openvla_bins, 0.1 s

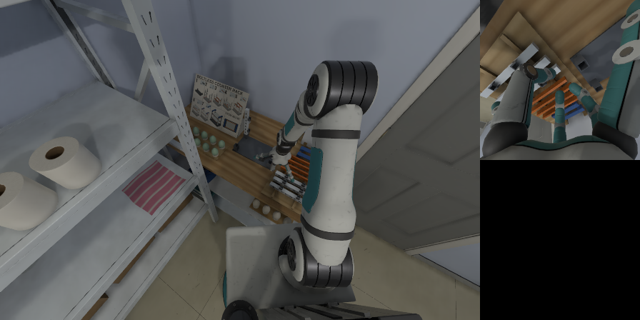R 193 24 974, 0 46 89, 58 -72 37, 34, tips 0 -25 147, 113 -37 129, 15 20 147, -15 20 147, -113 -37 129. Base. Camera 952, 0 -57 -82

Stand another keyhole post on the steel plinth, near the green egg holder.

134 147 122 117 130 125 55 128 128 128 128 128 128 128 128 128 128 128 128 128 128 128 128 128 128
